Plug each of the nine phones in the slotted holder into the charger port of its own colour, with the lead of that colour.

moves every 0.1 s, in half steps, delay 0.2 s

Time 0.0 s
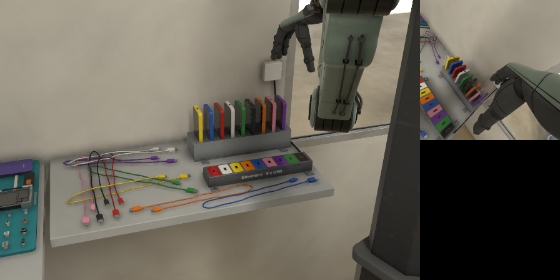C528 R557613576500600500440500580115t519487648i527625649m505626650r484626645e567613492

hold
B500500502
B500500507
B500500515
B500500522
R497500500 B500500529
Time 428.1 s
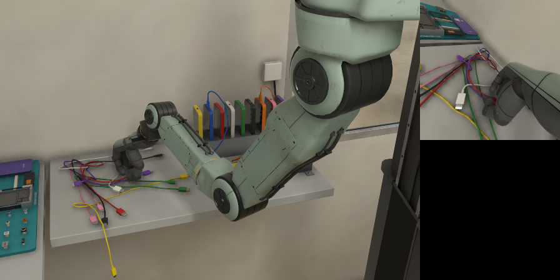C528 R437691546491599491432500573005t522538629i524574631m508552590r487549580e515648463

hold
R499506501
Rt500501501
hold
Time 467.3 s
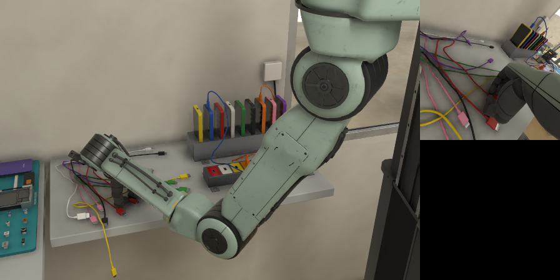C528 R443692516489599506554500584000t522543628i524569630m508552590r487548580e508654440

Rt501504500i501495500
hold
Rt500504500i500496500
Rt500504500i500495499
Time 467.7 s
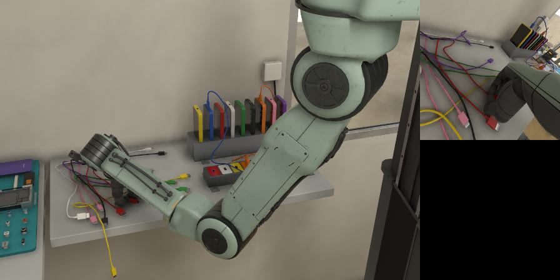C528 R443692516489599506554500584000t522546628i525564631m508552590r487548580e508654440

Rt500500499i500499500
Rt502511494i503488493m500500498r500500498
Rt504522485i505479484m500499496r500500496
Rt506530478i507472477
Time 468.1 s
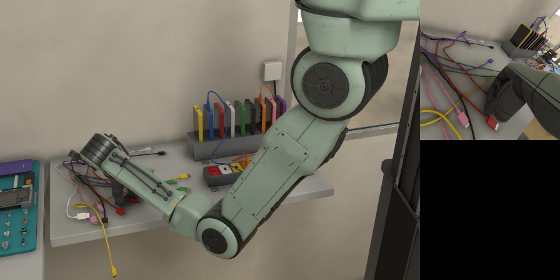C528 R443692516489599506554500584000t522546629i525564631m508552590r487548580e508654441

Rt505529480i506474479m500500496r500500496
Rm500500496r500500497
R500502500i506474479m500500496r500500497
Rm500500496r500500497
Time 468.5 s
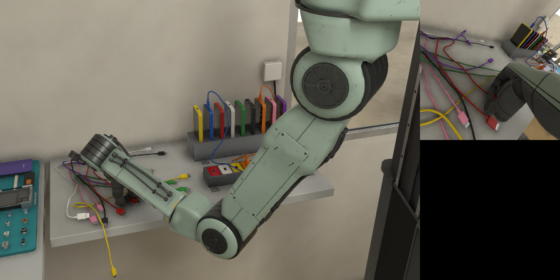C528 R443692516489599506554500584000t523549628i526561630m508552585r487549575e508654440

Rm500500496r500501497
Rm500500496r500501497
Rm500500497r500501497
R500502500m500501497r500501497
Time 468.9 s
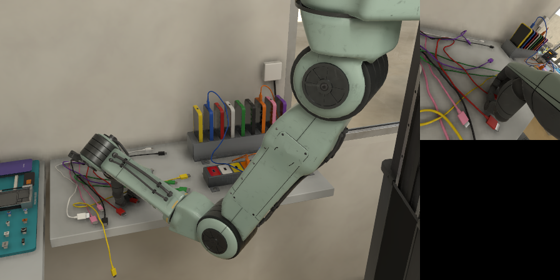C528 R443692516489599506554500584000t523549628i526562630m508552580r487549571e508654441

R500494500
R500486500m500502498r499501498
R500474500t505529479r499502499
R500468500
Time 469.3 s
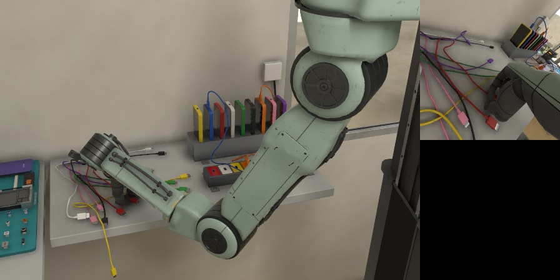C528 R443691516490599506554501584000t523549628i526562630m508553577r487550568e508654441

R500478500
hold
hold
R506496502500494500500
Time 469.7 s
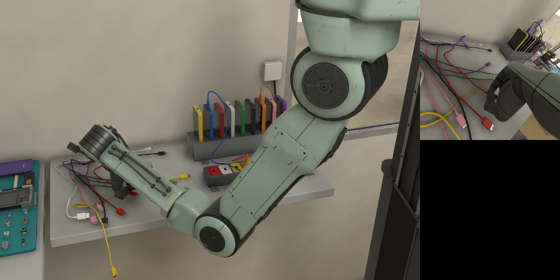C528 R443686516490599506554501584000t523549628i525562630m508554576r486552567e507654441

R513490506500488500500
R522484514500480500500
R531480522500472500500
R542474534501466501500
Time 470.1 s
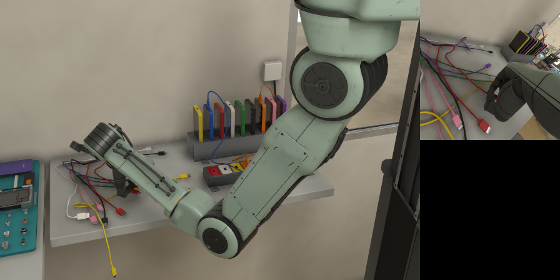C528 R445685517489599505548501588000t523549628i525562630m508554576r486552567e508654441

R549468544501462501500
R554468553500460500500
R557470562500460500500
R555474570500462500500
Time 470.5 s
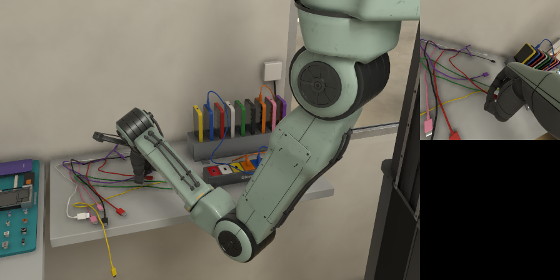C528 R455679526488599502522501597000t523549628i525562630m508554576r486552567e517657442

R551480578501462499500
R542486583503462500500
R532494585501462501500
R518502585501462501500i506473478
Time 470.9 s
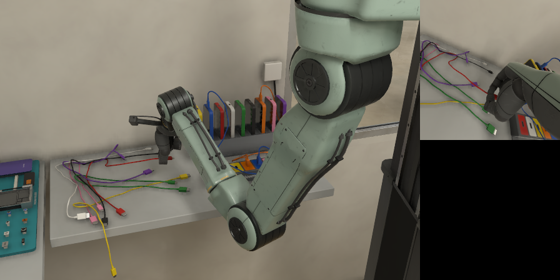C528 R467673542488599499492500600000t523549628i525562630m508554576r486552567e523657449

R506512586501464501500
R493520580500470500500
R486526570500476500500
R482532556501484501500
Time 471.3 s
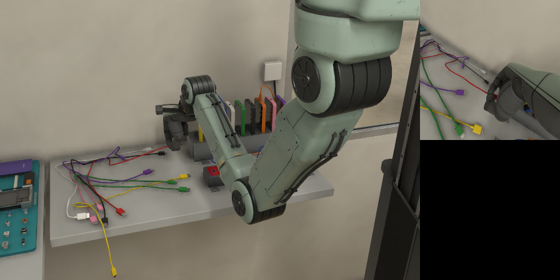C528 R470675561489599495464500593000t523549628i525562630m508554576r486552567e525651463

R480536541
R482538524503504500500
R486540509503510500500
R492538500500514500500
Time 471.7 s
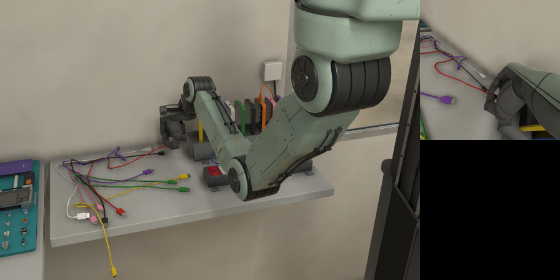C528 R467682573489599494455500590000t523549628i525562630m508554576r486552567e524644473

R496532496500514500500
R498524493503512500500
R500518494501510499500
R500514494500506500500
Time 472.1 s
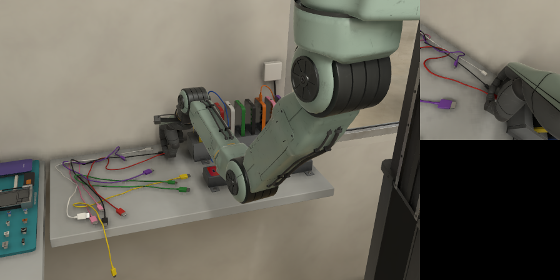C528 R465689573489599495464500593000t523549628i525562630m508554576r486552567e522645472

R500516494
hold
hold
R501508499500500492500
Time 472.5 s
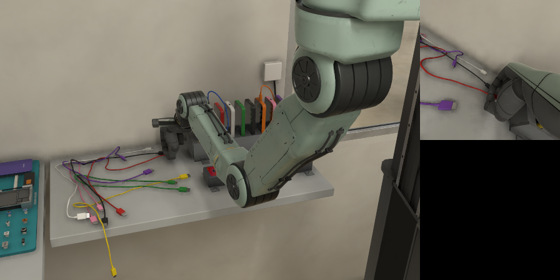C528 R465690573488599498468498595000t523549628i526562630m508554576r486552567e522646470

R504502501502500486500
R507504504506500478500
R510506504507500471500
R511506502507500468500
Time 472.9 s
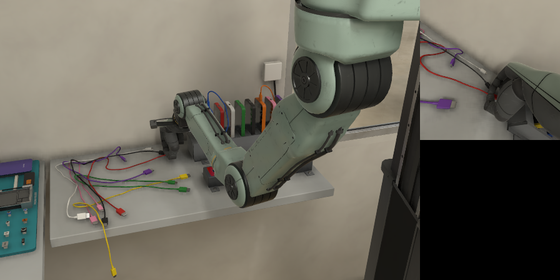C528 R466690573494600500468498595000t523549628i526562630m508554576r486552567e522646470

R510504504507502471500
R507504504506502478500t505527480i506474479
R504502501503500487500t504524484i505477483m500501498r500500499
R503502500502498494500t503520487i504480486r500501498
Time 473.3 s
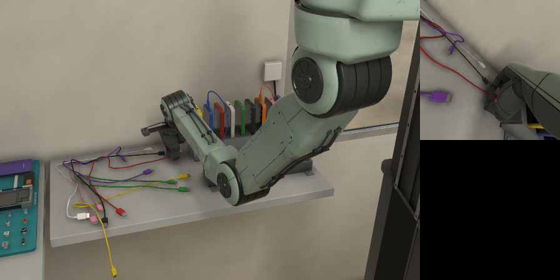C528 R470691574516599505468500595000t523549628i525562630m508554576r486552567e517644470

Rt503518489i504483488r500500499
Rm500500501
Rt502515492i503486491m500500501
Rr500500501
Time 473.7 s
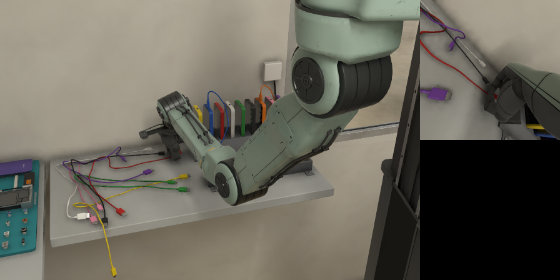C528 R470691575520598507468500595000t522548629i525562631m508555574r486552566e516644470

hold
hold
R500500500t502512493i503489492m500499502r500499502
Rt501501497i501500497m500498505r500498505
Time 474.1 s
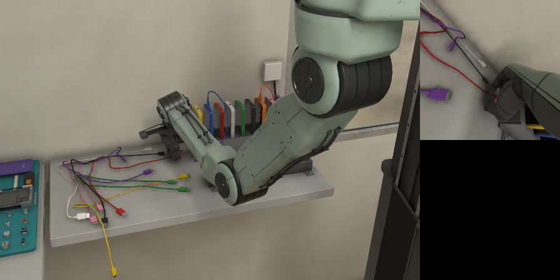C528 R470691575519598507468500595000t522548629i525562631m508555575r486552567e516644470

Rt500490501i499512499m500496509r501496509
Rt500488500i498514500m500499512r500498508
R500496500t500488501i498515501m500499509r500499507
R499492499t500494500i499507501m500501506r500500505
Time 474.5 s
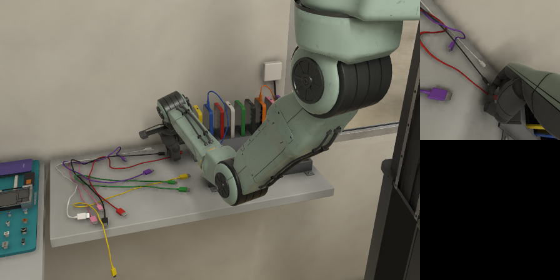C528 R470691575519598507468500595000t522544628i525568629m508551582r486549574e516644470

R496484496500496500500i500502500
R491478495501492499500i500499500
R484474494504484498500
R477472493505474497500
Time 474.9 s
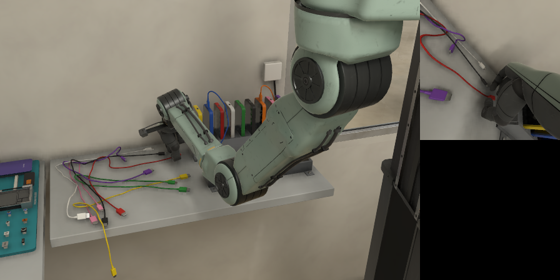C528 R470689574519598507466500594011t522535629i523578630m508552589r486549580e516644470

R468472493508460497500
R463474494508450497500
R460480494510444495500
R457484494511440497500
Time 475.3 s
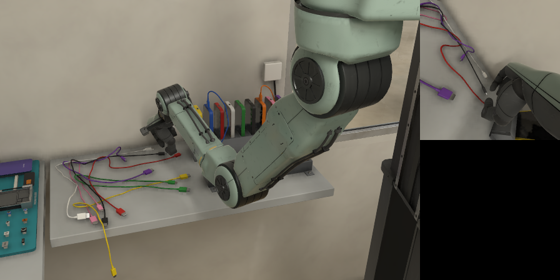C528 R464683573519597517444496583010t522535629i523577630m508552590r487549580e516645469

R454490494511438497500
R454494494511438497500
R454496494511438497500
R453500493511438497500
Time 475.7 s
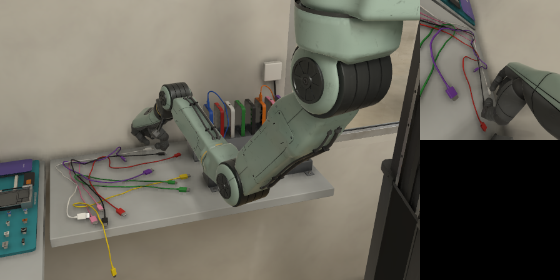C528 R453679572511594533413494548010t522535629i523577630m508552590r487549580e517645470

R452500494511438497500
R453498493511438497500
R456500493511442497500
R460506494508448497500
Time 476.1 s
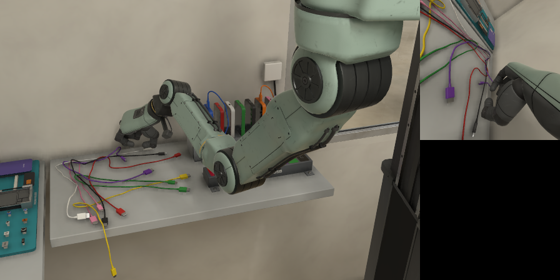C528 R442679571497590543400495502010t522535629i523577630m508552590r487549580e516640475

R467508495507456498500
R476508497506466500500
R484510497504480498500
R493510499501490499500
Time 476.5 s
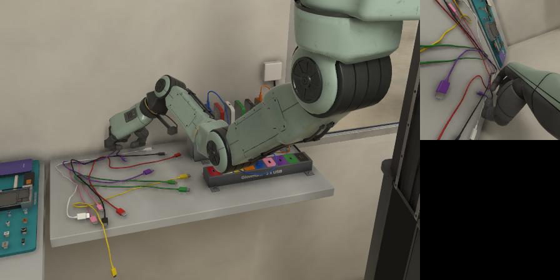C528 R433680570482587546406499465010t522535629i523577630m508552590r487549580e512632483

R499506499
R500502500
hold
hold
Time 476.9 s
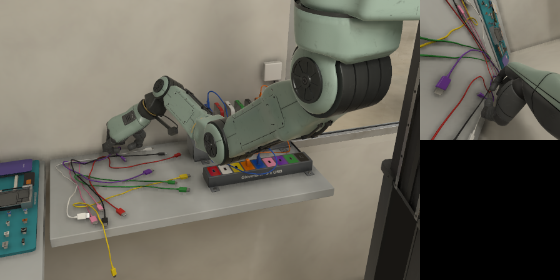C528 R431682570479587546409500458010t522535629i523577630m508552590r487549580e510628485

hold
R504496498t500504500i500497500
R507490498499502501500t501505498i501495498m500500499r500500499
R510486501497508503500t500501500i500499500m499501500r500499500
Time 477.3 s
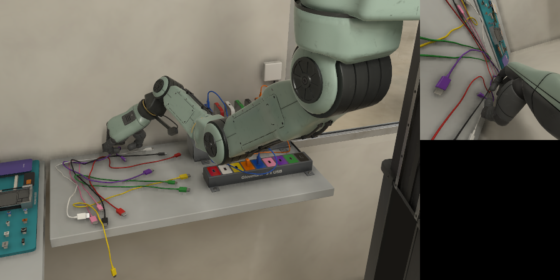C528 R431682570479587545409500459010t522535629i523577630m508552590r487549580e510628485

R517486502496516504500t500499500i500499500
R523486504492524506500t500506497i501493497m500500498r500500498
R527486505491534508500t500499500i500499500m500500501r500501500
R533488508488544511500t500501500i500499500m500500501
